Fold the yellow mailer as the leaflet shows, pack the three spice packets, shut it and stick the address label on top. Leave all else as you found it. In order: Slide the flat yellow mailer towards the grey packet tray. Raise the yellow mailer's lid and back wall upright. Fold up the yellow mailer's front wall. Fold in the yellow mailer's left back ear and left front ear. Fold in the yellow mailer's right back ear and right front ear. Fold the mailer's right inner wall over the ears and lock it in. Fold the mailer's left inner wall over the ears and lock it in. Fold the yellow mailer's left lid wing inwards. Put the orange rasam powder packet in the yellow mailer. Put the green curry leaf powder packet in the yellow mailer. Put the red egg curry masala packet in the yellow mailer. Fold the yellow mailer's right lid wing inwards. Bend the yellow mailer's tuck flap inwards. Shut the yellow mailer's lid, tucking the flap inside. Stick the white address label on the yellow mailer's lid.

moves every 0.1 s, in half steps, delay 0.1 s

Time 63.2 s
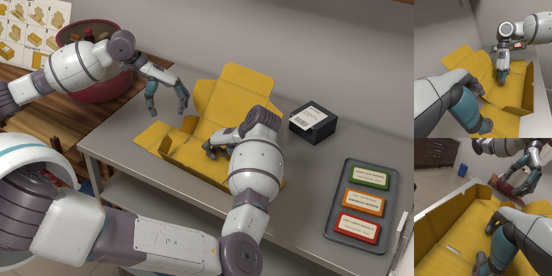C542 R509773523498600502418497558034t525520632i524593635m509554593e510731403 L465740554502597475400500494059t521481653i530403655m506400654e335724549

L535500502499546502500t500492500i500511500m500511500
L531506504493546503500t500491500i500505500m500510500
L530512505488546507500t500498500i500504500m500505500
L530516505485544512500t500497500m499504500
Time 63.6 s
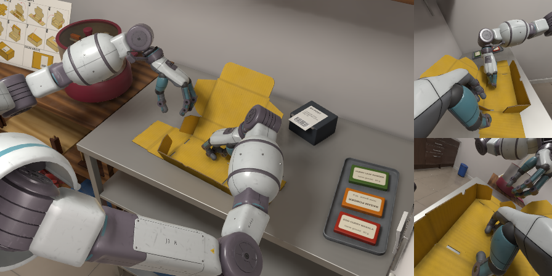C542 R509773523499600502418497558034t525520632i524593635m509554593e510731403 L471740554492596474404499528037t521471653i530414655m506413655e351719550

L530518505483542515500t500501500i500501500m499500500
L529520507481540518500t500494499i500505499m500503499
L524526507482536519500t500499500i500501500m500501500
L517544504488522514500t500498500i500501500
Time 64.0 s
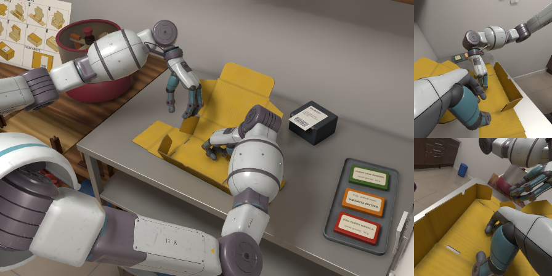C542 R509773523499600502418497558034t525519632i524593635m509554593e510731403 L475742554475591468416496553035t521470653i530416655m506415654e367714549

L509564504t501492499i500504499m500503500
L503572507t500499500i500499500m500499500
L504566508m500499500
L507556507
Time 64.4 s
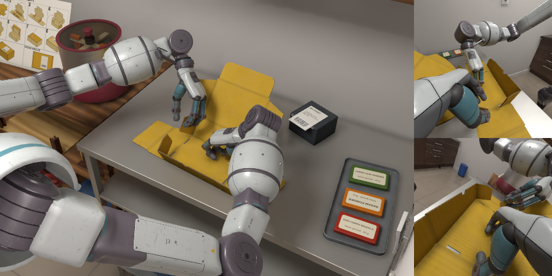C542 R509773523499600502418498558034t525519632i524593635m509554593e510731403 L476753554467588466422494562025t522464653i530419654m506417654e376714546

L509546508
L507528504
hold
hold
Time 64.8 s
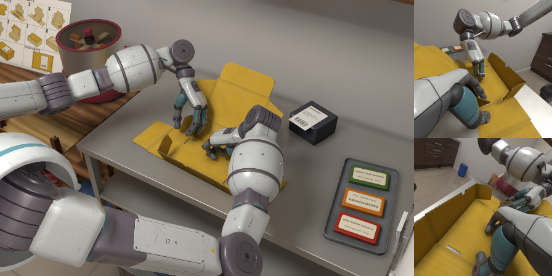C542 R509773523498600502418497558034t525519632i524593635m509554593e510731403 L477761555467588466421494562031t522468653i530416654m506416654e377716544

hold
L508506503498500503500t500499500i500501500m500502500
L512506503494500506500t500496500i500504500m500505500
L513506502491500506500
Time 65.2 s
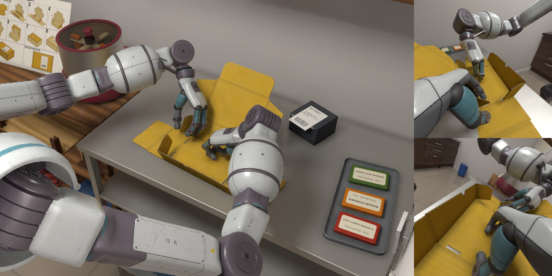C542 R509773523499600502418497558034t525519632i524593635m509554593e510731403 L477761555466588466421494561031t522468653i530416654m506416654e378716544

L511506502491500506500t500496500i500504500m500505500
Lt500497500i500504500m500505500
Lt500497500i500504500m500505500
Lt500497500i500504500m500505500
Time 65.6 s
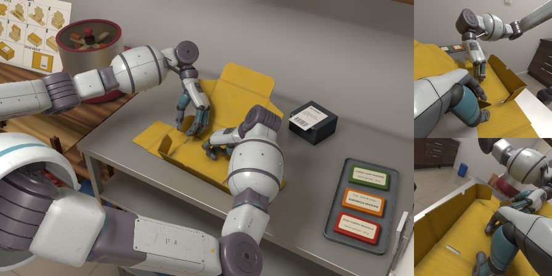C542 R509773523498600502418497558034t525519632i524593635m509554593e510731403 L478761554463585462422494562020t522463653i530422654m506423654e383715543

Lt500497500i500505500m500505500
Lt499496500i500505500m500505500
L505506503499500502500i500505500m500505500
Ri498508503 Lt500496500i500505500m500505500
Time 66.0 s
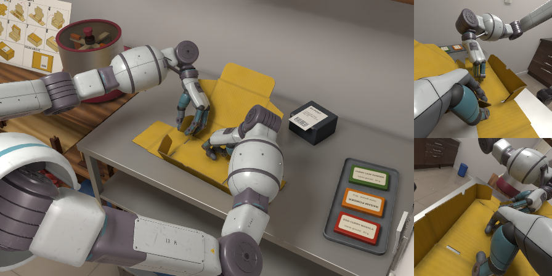C542 R509773523498600502418497558034t525519632i524593635m509554593e510731403 L478761554463585462422494562010t522459653i530428655m506429655e383714543

L503506502500500500500t500496500i500505500m500501500
L503506499504500498500t500501500i500505500e486500507
L502508497508500496500t500499500i500501500m500502499
L502510494513500492500t501489496i500506497m500506497
